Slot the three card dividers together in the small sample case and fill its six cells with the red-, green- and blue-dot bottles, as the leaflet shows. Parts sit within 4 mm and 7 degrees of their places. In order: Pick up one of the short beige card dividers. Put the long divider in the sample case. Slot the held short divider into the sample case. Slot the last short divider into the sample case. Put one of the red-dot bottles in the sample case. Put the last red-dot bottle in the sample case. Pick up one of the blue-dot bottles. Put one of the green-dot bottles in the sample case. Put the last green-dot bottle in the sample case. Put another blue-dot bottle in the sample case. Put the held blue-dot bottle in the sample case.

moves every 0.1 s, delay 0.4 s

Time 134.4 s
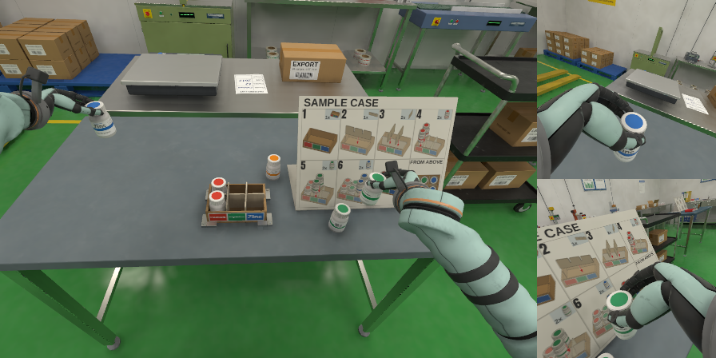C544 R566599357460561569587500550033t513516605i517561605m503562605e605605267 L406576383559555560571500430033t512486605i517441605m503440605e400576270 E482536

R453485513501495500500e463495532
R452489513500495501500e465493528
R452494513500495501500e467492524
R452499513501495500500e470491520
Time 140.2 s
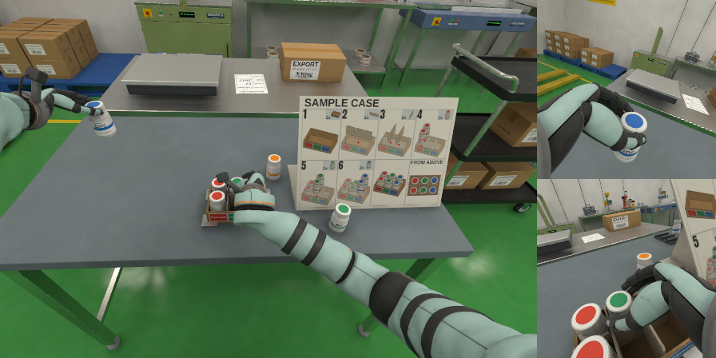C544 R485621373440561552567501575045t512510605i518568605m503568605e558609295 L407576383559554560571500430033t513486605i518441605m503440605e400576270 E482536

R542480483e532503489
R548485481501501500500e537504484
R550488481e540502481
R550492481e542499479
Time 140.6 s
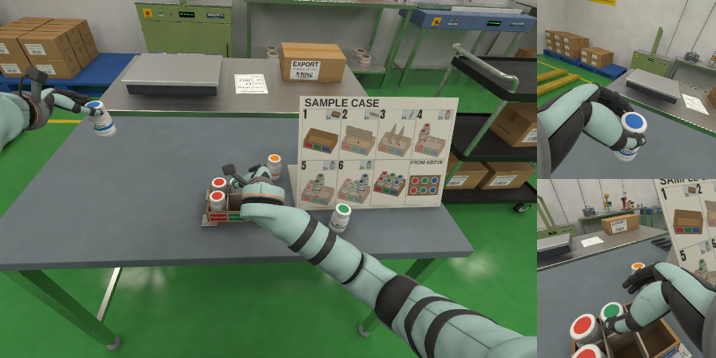C544 R490613371441561552567501575054t512506605i518573605m503573605e561610293 L407576383559554560571500430033t512486605i518441605m503440605e400576270 E482536

R551494482500501500500e544495477 Lt502477494
R552496482e545492474
R551498482500501500500e546488470
R551500482e546483467
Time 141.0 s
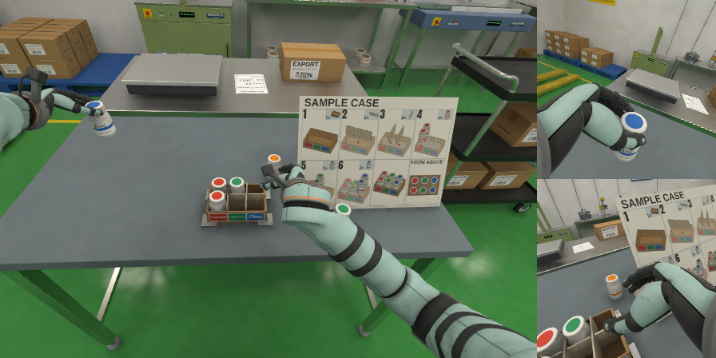C544 R507606364441561553567501574056t512505605i518574605m503574605e577612286 L406576383559554560571500430033t512486605i518441605m503440605e400576270 E482536

R551502483500501499500e544479464
R547507485e537479463
R540511489501501500500e528481466
R525515495
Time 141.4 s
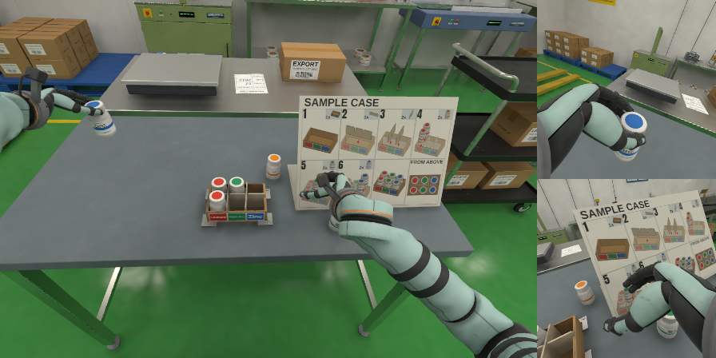C544 R532605355441561554568501573056t512505605i518574605m503574605e597609274 L406575383559555560571500430033t512486605i518441605m503440605e400576270 E482536

R510516500
R503509501
R500502500
hold
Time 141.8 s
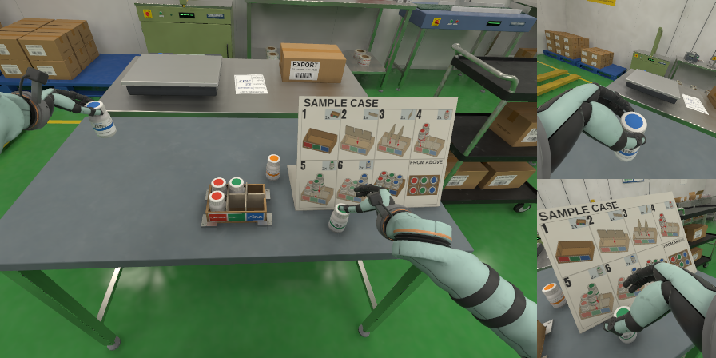C544 R553608349442561555569500573056t512505605i518574605m503574605e614600258 L406576383559555560571500430033t512486604i518441605m503440605e400576270 E482536

hold
hold
hold
hold
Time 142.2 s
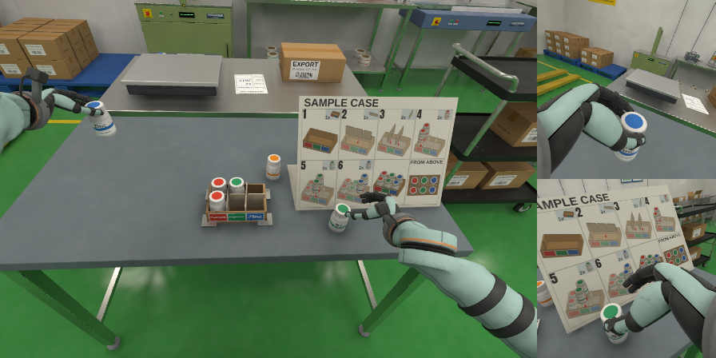C544 R556613350442561555569500572056t512505605i518574605m503574605e615600254 L406576383559555560571500430033t512486604i518441605m503440605e400576270 E482536

R499498499 Lt503477495m500510497
R499498499
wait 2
R496506503500501499500
R493514506
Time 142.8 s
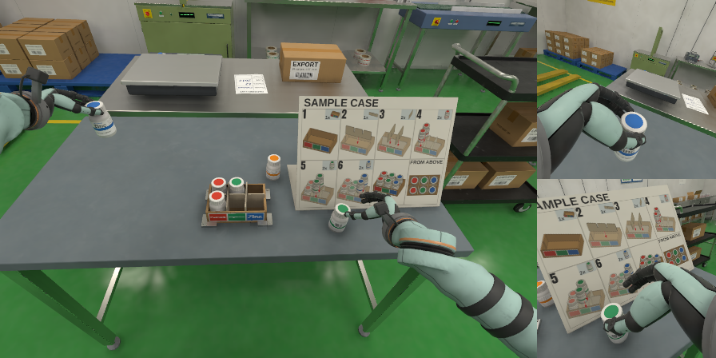C544 R555613350442560555569500572056t512505605i518574605m503574605e614600255 L406576383559555560571500430033t513486605i518441605m503440605e400576270 E482536

R493516507
R494514506t500503500i500497500m500497500e492507506
R494512504t500506500i500495500m500495500e494505506
R495510503i500495500
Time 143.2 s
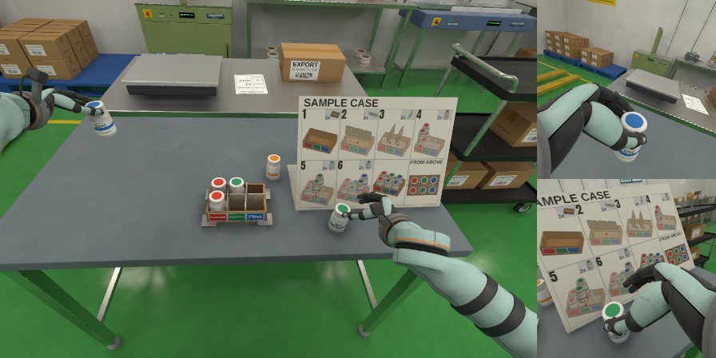C544 R554615351443561555570500572056t512505605i518574605m503574605e613601255 L406576383559555560571500430033t514486605i518441605m503440605e400576270 E482536

R497505502t500505500i500495500m500495500
R499501500t500504500i500495500m500495500
Rt500504500i500495500m500495500
Rt500504500i500495500m500495500 Lt500477494
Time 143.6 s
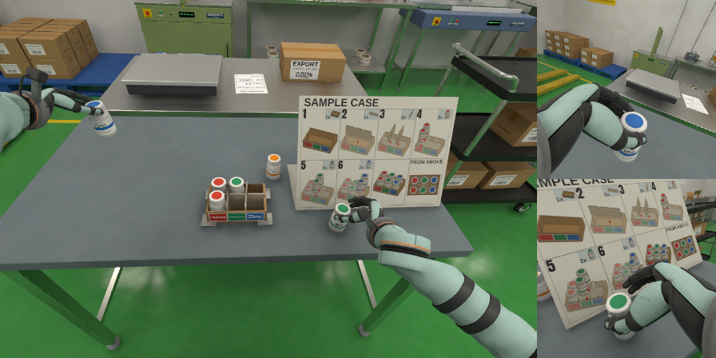C544 R551622354443561555570500572049t512509605i517570605m503571605e609604257 L406575383559555560571500430033t514486605i518441605m503440605e400576270 E482536

Rt500504500i500495500m500495500
Rt500501500i500495500m500495500
Rt501503500i500498500m500499500
Rt501513498i500494499m501497499
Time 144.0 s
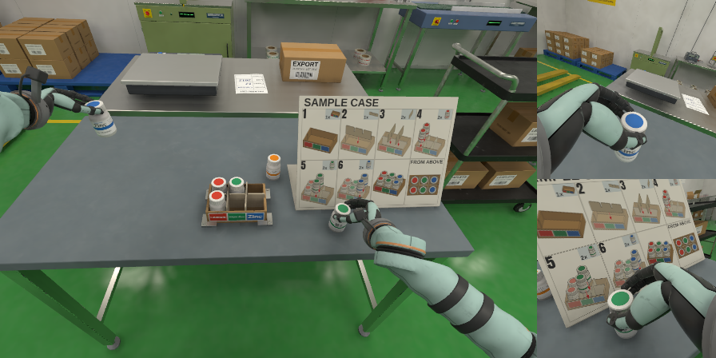C544 R551623354443561555570500572039t512513605i517564605m503565605e608606257 L406575383559555560571500430033t514486605i518441605m503440605e400576270 E482536

Rt502522495i500490497m501495498
Rt502523494i500488497m500493498
Rt501523494i499486496m500491497
hold
R500496499
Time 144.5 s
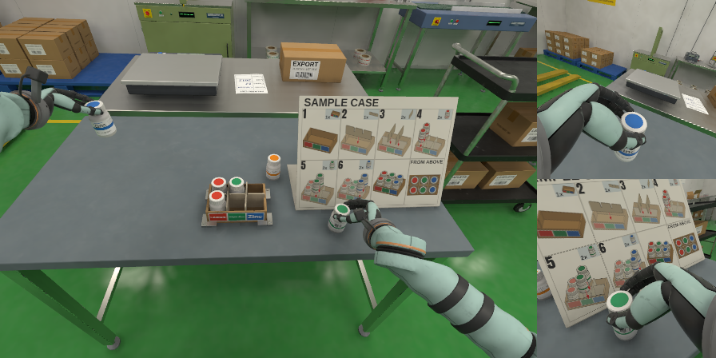C544 R551623354443561555570500572036t513513605i518561605m503563606e608605257 L406575383559555560571500430033t513486605i518441605m503440605e400576270 E482536

R500488499
R497478499
R485470499500501500500e491502518
R470467499e479510526
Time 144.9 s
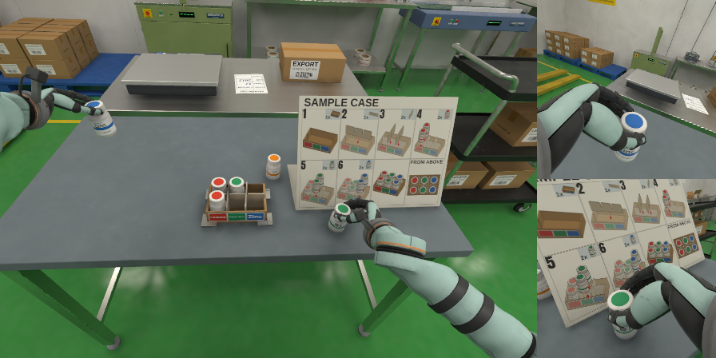C544 R551623354443561555570500572033t513516604i518561605m503563605e608605257 L406575383559555560571500430033t513486605i518441605m503440605e400576270 E482536

R458472498e466517530
R451478498500501500500e455521531
R449482498e448520530
R447485498e446516526
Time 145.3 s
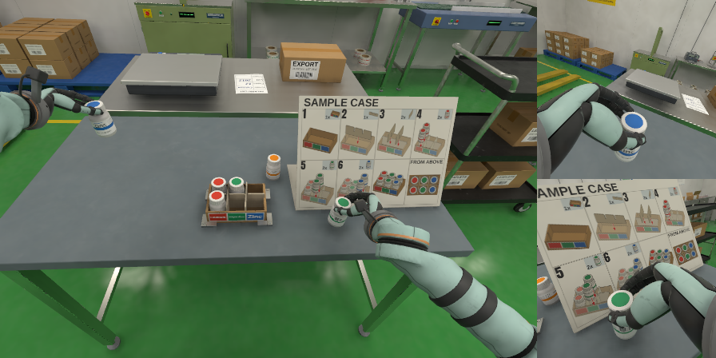C544 R548615354444561556570500571033t512516604i517561605m503562605e607606261 L406575383559555560571500430033t513486605i518441605m503440605e400576270 E482536

R447488498500500500500e445511523
R447491498500501500500e446507519
R447494497e448503516
R447497497e452500513
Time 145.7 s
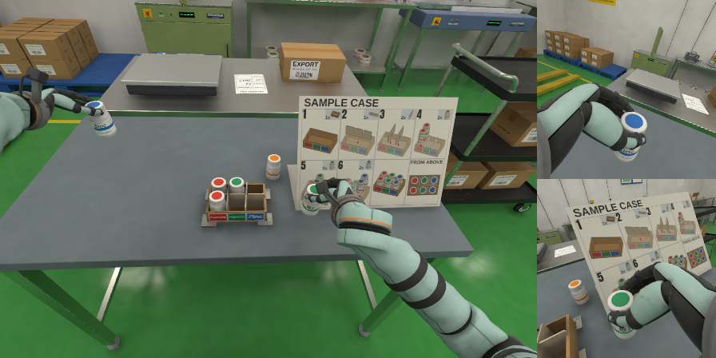C544 R528605354445561556571500570033t512516604i517561605m503562605e589614274 L406576383559555560571500430033t513486605i518441605m503440605e400576270 E482536

R451504498500501501500e460498509
R458510498e469496506
R473513498
R488514498
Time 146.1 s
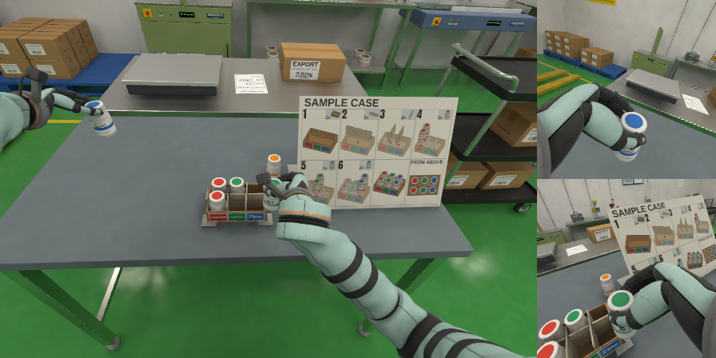C544 R505602354446562557572500569033t512516604i517561605m503562605e565617282 L406575383559555560571500430033t513486605i518441605m503440605e400576270 E482536

R497509499
R501502499500500500500
R501499499
hold
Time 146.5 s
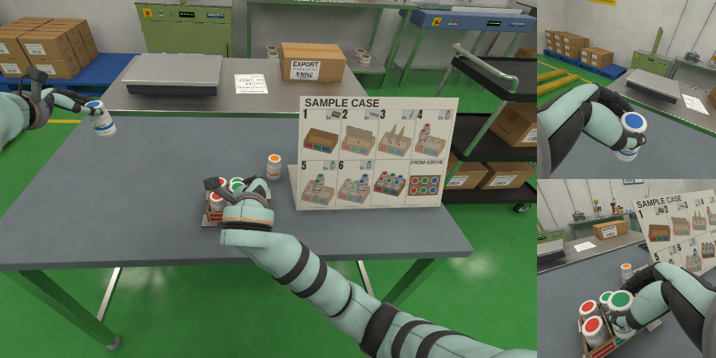C544 R488605353446561558573500568033t512516604i517561605m503562605e552617284 L407576383559554560571500430033t513486605i518441605m503440605e401576270 E482536

R501499500
R502500505499500499500
R502501510499500498500
R501500513499500498500
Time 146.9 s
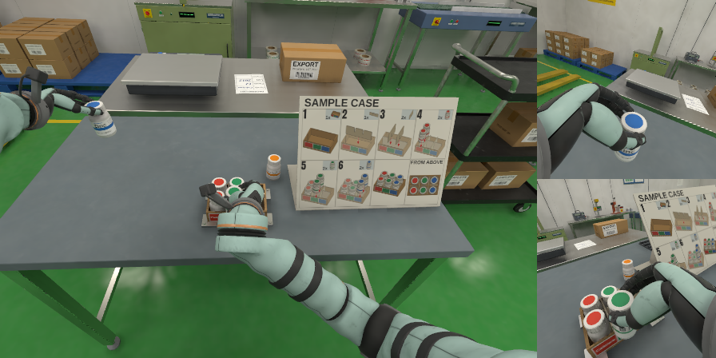C544 R485609353446561558573500568033t512516604i517561605m503562605e552617284 L406576383559554560571500430033t513486605i518441605m503440605e400576270 E482536

R500499514
R500498512e500492512
R501499510
R501500506500500500500
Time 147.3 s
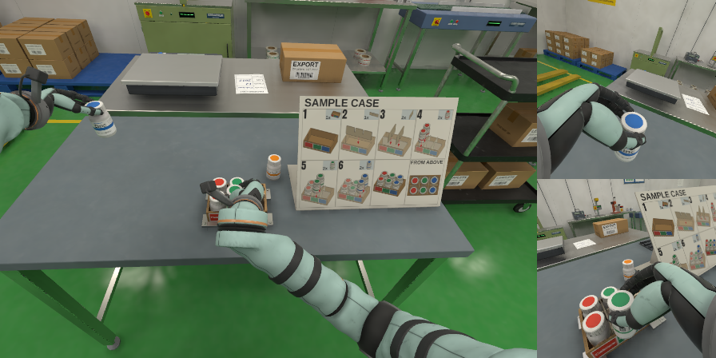C544 R486610356447563557573499568033t512516604i517561605m503562605e552616285 L407576383559554560571500430033t513486605i518441605m503440605e400576270 E482536

R501502502
R501506500
R501510499e499503495
R501513499e498506492
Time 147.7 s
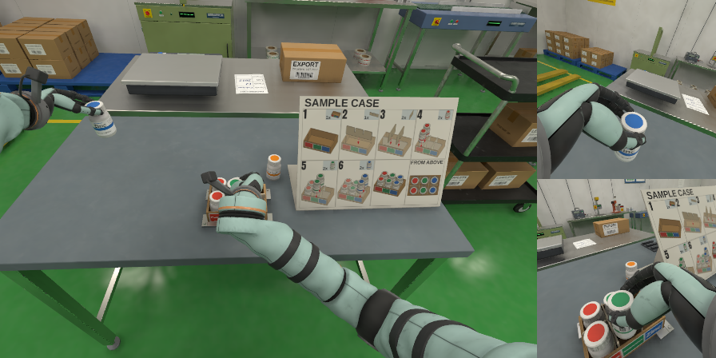C544 R485610361448564557573499568033t512516604i517561605m503562605e552614289 L407576383559554560571500430033t513486605i518441605m503440605e400576270 E482536

R501514498
R501515498
R501513498
R501509498
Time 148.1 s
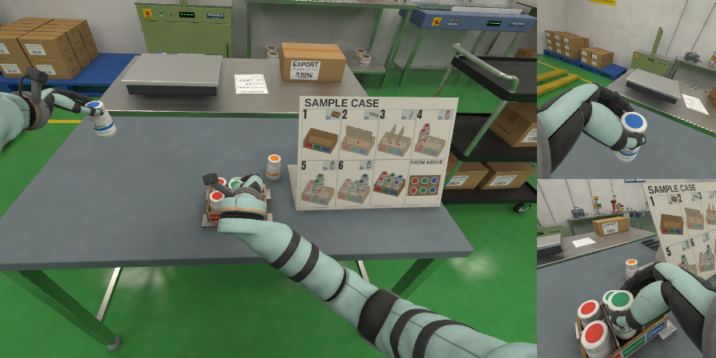C544 R486613362448564557573499568033t512516604i517561605m503562605e552614288 L407576383559554560571500430033t513486605i518441605m503440605e400576270 E482536

R501504499
R501501499
hold
hold
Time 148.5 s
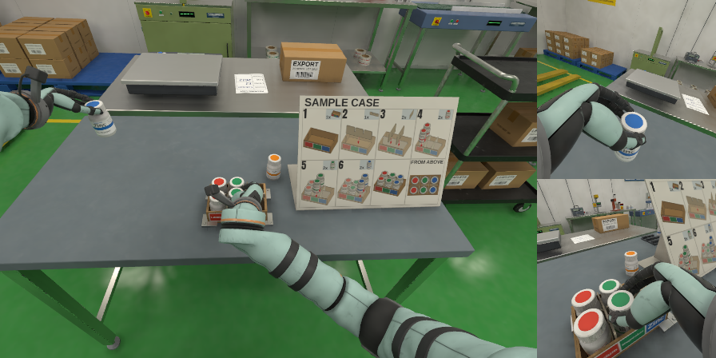C544 R486620362448564557573499568033t512516604i517561605m503562605e553616286 L407575383559554560571500430033t513486605i518441605m503440605e400576270 E482536

Rt501512498i500493499m500496499
Rt500499500i500499500m500499500
Ri500501500m500501500
Rt500499500i500502500m500502500
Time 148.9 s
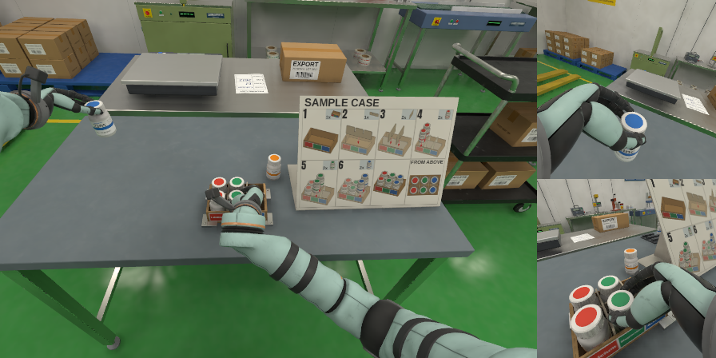C544 R486622362448564557573499568033t512516604i517561605m503562605e553616285 L407575383559554560571500430033t513486605i518441605m503440605e400576270 E482536

Rt500499500i500502500m500503500
Rt500498500i500503500m500503500
Rt500495500i500504500m500504500
R501497499t500497500
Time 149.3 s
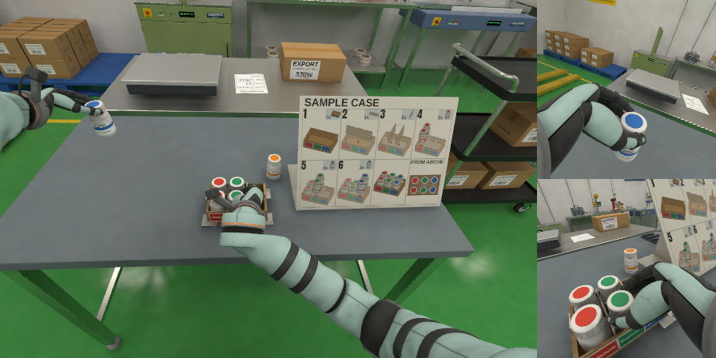C544 R486622362448564557573499568037t513514605i517562605m503563605e553616285 L407575383559554560571500430033t513486605i518441605m503440605e400576270 E482536

R502491498m500503500
R505483496i500501500m500501500
R509476496e501498502
R513472497500499500500i500501500e505497504
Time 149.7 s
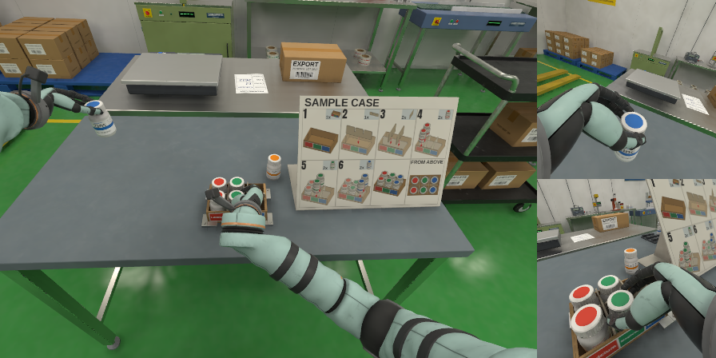C544 R486622362448564557573499568043t513511605i517566605m503567605e553616285 L407575383559554560571500430033t513486605i518441605m503440605e400576270 E482536

R523467499501498500500e511497504
R532464501501498501500t500501500e517497505
R537464504501498501500e520496506
R540466506501498501500e521495506
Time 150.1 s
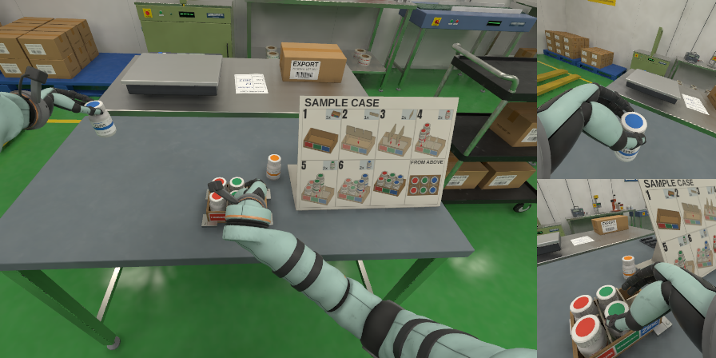C544 R488616361448564556573499568045t513510605i517567605m503569605e553616285 L407575383559554560571500430033t513486605i518441605m503440605e400576270 E482536

R541468506501498501500e522493507
R541468506501498501500e523492507
R541468507501498500500e523490508
R542469507501498500500e523489508
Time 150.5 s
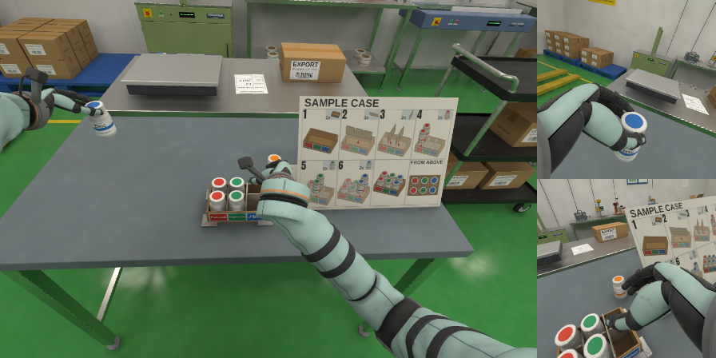C544 R502600362445563555570499571045t513510605i517568605m503569605e560615287 L406576383559554560571500430033t513486605i518441605m503440605e400576270 E482536

R543470507501498501500e524488507
R543470507501498501500e524486507
R542470507501498501500e524485507
R542471507501498501500
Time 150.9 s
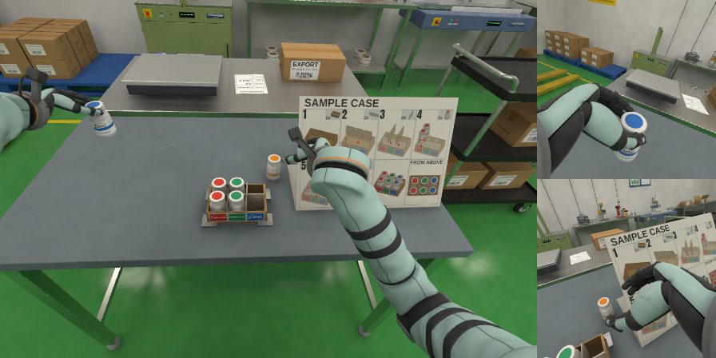C544 R520586365442562554568499574045t513511605i517568605m503569605e570612289 L406576383559554560571500430033t513486605i518441605m503440605e400576270 E482536

R543471508501498501500
R543471508501498501500
R543472507501498501500
R543472507501498501500
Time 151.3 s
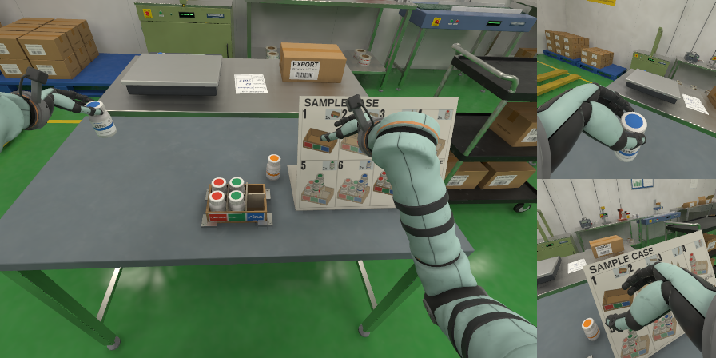C544 R539574368439560552565500576045t513511605i517568605m503569605e581606292 L406576383559555560571500430033t513486605i518441605m503440605e400576270 E482536

R541474506501498501500
R536478505500498500500
R528483504500499500500
R519488502501500500500
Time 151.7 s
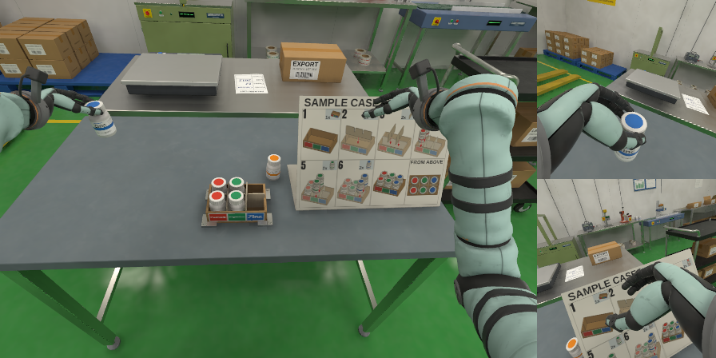C544 R558562372436559550562500578045t513511605i517568605m503569605e591598294 L406575383559555560571500430033t513486605i518441605m503440605e400576270 E482536

R509494500501500500500
R502497499
hold
hold
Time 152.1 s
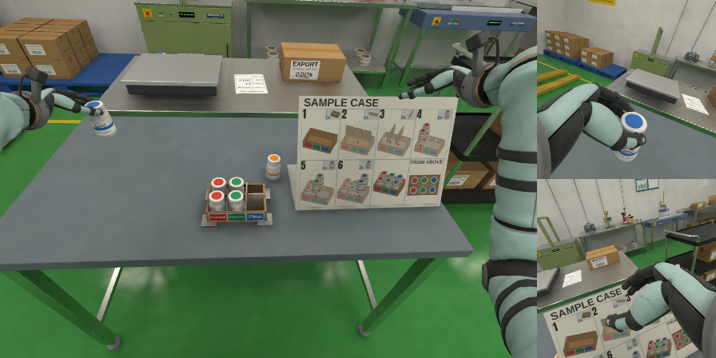C544 R571554374434558548560500580045t513511605i517568605m503569605e598591295 L406575383559555560571500430033t513486605i518441605m503440605e400576270 E482536

hold
B499496502
B498489506
B496482510
B495474513
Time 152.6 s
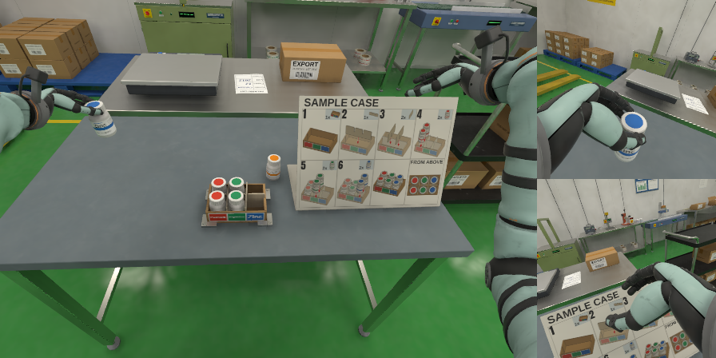C544 R574553375434558549560500580045t513511605i517568605m503569605e599590294 L406575383559555560571500430033t513486605i518441605m503440605e400576270 E482536

B494467517
B493460521
B492454524
B491449527
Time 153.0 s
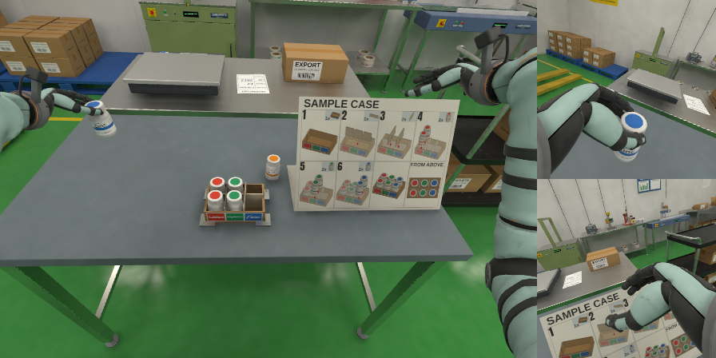C544 R574553375435558549560500580045t513511605i517568605m503569605e600590294 L407576383559554560571500430033t513486605i518441605m503440605e400576270 E482536

B490444529
B489439532
B489436534
B488433534
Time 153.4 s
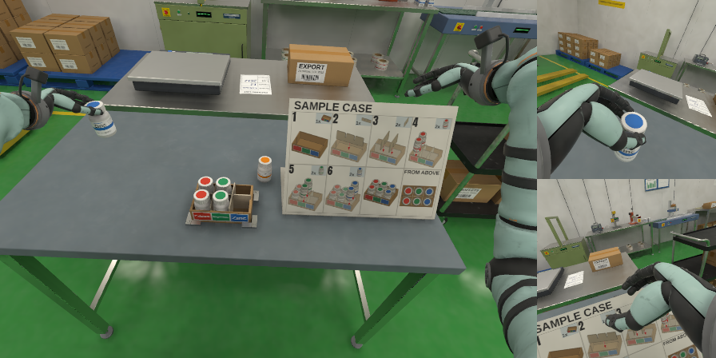C544 R574553375435558549560500580045t513511605i517568605m503569605e598590293 L407576383559554560571500430033t513486605i518441605m503440605e398576271 E482536

B488431535
B488431536
B488431536
B489432536
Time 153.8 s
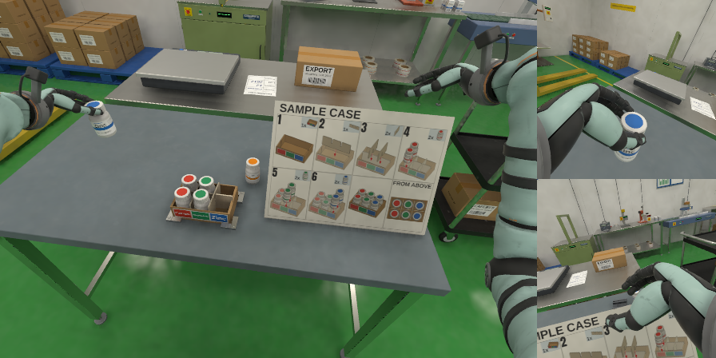C544 R574553375435558549560500580045t513511605i517568605m503569605e597590293 L406575383559554560571500430033t513486605i518441605m503440605e397576271 E482536

B489434535
B489436533
B490439531
Li498513497m502510497 B490444529
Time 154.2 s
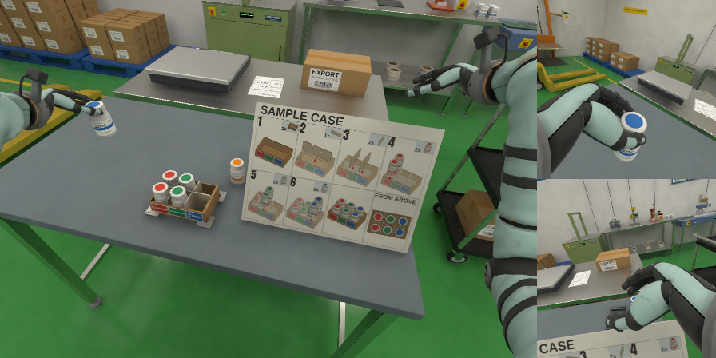C544 R574553375434558549560500580045t513511605i517568605m503569605e596590293 L406575383559555560571500430033t513486605i518441605m503440605e397576271 E482536

B491449527
B492455524
B493461521
B494468517
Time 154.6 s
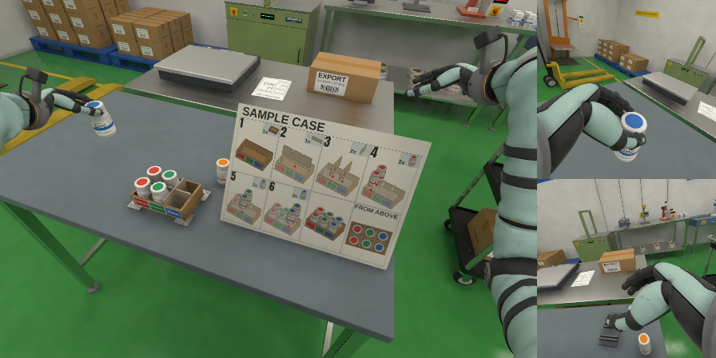C544 R573553375434558549560500580045t513511605i517568605m503569605e599590295 L406575383559555560571500430033t513486605i518441605m503440605e400576270 E482536

B495475513
B496482509
B498490505
hold
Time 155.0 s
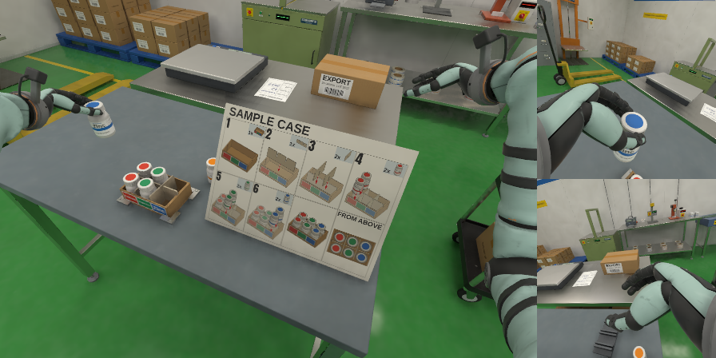C544 R573553375434558549560500580045t513511605i517568605m503569605e597590294 L406575383559555560571500430033t512486605i517440605m504440605e398576270 E482536

hold
hold
hold
hold
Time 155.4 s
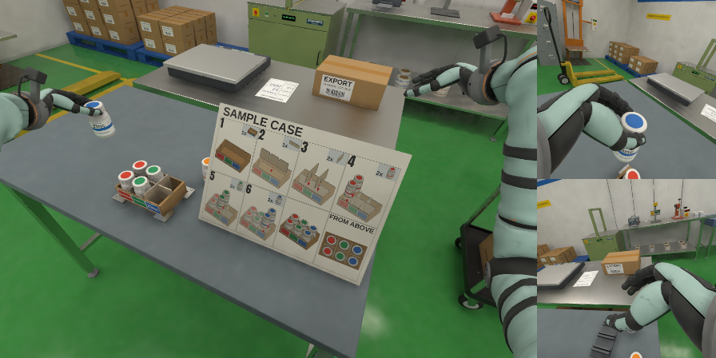C544 R573553375434558549560500580045t513511605i517568605m503569605e598590295 L406575383559555560571500430033t512486605i517440605m504440605e399576270 E482536

hold
hold
hold
R501508505t500498500i500502500m500501500
